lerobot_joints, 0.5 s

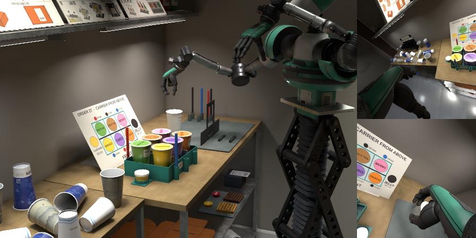R joints 24 49 -3 97 21 -100 58, 481 -491 282, -3 6 -100, 51 -86 -6, 29, tips 15 25 124, 24 69 125, 6 69 125, -10 40 66, -21 39 59. L joints 113 60 -77 120 -96 94 -121, 412 179 530, 0 0 -100, -100 0 0, 96, tips 15 12 123, 21 -106 124, 4 -106 125, -13 -107 122, -28 -104 102. Torso joints 446. Base. Camera 1235 1631 754, -34 -90 -26, -94 35 -1
{"right_j1.pos": 24.1, "right_j2.pos": 48.6, "right_j3.pos": -3.2, "right_j4.pos": 96.7, "right_j5.pos": 20.9, "right_j6.pos": -99.6, "right_j7.pos": 57.5, "right_grip.pos": 30, "right_thumb_x.pos": 14.9, "right_thumb_y.pos": 25.2, "right_thumb_z.pos": 124.3, "right_index_x.pos": 23.7, "right_index_y.pos": 69.0, "right_index_z.pos": 125.3, "right_middle_x.pos": 6.3, "right_middle_y.pos": 68.6, "right_middle_z.pos": 125.3, "right_ring_x.pos": -9.5, "right_ring_y.pos": 40.5, "right_ring_z.pos": 65.7, "right_little_x.pos": -21.1, "right_little_y.pos": 39.4, "right_little_z.pos": 59.3, "left_j1.pos": 112.7, "left_j2.pos": 60.1, "left_j3.pos": -77.1, "left_j4.pos": 120.3, "left_j5.pos": -95.9, "left_j6.pos": 93.9, "left_j7.pos": -120.8, "left_grip.pos": 100, "left_thumb_x.pos": 15.1, "left_thumb_y.pos": 12.0, "left_thumb_z.pos": 123.1, "left_index_x.pos": 21.1, "left_index_y.pos": -105.7, "left_index_z.pos": 124.2, "left_middle_x.pos": 4.0, "left_middle_y.pos": -106.2, "left_middle_z.pos": 125.3, "left_ring_x.pos": -12.5, "left_ring_y.pos": -106.9, "left_ring_z.pos": 121.5, "left_little_x.pos": -28.1, "left_little_y.pos": -104.4, "left_little_z.pos": 102.2, "t1.pos": 446.2, "forward.pos": 0.0, "left.pos": 0.0, "turn_left.pos": 0.0}

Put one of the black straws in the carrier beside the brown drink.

{"right_j1.pos": 4.9, "right_j2.pos": 56.9, "right_j3.pos": 19.5, "right_j4.pos": 91.4, "right_j5.pos": 26.3, "right_j6.pos": -90.0, "right_j7.pos": 50.2, "right_grip.pos": 30, "right_thumb_x.pos": 15.0, "right_thumb_y.pos": 25.3, "right_thumb_z.pos": 124.3, "right_index_x.pos": 23.6, "right_index_y.pos": 68.6, "right_index_z.pos": 125.3, "right_middle_x.pos": 6.3, "right_middle_y.pos": 68.2, "right_middle_z.pos": 125.3, "right_ring_x.pos": -9.6, "right_ring_y.pos": 40.6, "right_ring_z.pos": 65.7, "right_little_x.pos": -21.0, "right_little_y.pos": 39.4, "right_little_z.pos": 59.3, "left_j1.pos": 112.7, "left_j2.pos": 60.1, "left_j3.pos": -77.1, "left_j4.pos": 120.3, "left_j5.pos": -95.9, "left_j6.pos": 93.9, "left_j7.pos": -120.8, "left_grip.pos": 100, "left_thumb_x.pos": 15.0, "left_thumb_y.pos": 12.0, "left_thumb_z.pos": 123.1, "left_index_x.pos": 21.1, "left_index_y.pos": -105.7, "left_index_z.pos": 124.2, "left_middle_x.pos": 3.9, "left_middle_y.pos": -106.2, "left_middle_z.pos": 125.3, "left_ring_x.pos": -12.6, "left_ring_y.pos": -106.9, "left_ring_z.pos": 121.5, "left_little_x.pos": -28.2, "left_little_y.pos": -104.4, "left_little_z.pos": 102.2, "t1.pos": 446.0, "forward.pos": 0.0, "left.pos": -0.2, "turn_left.pos": 0.0}
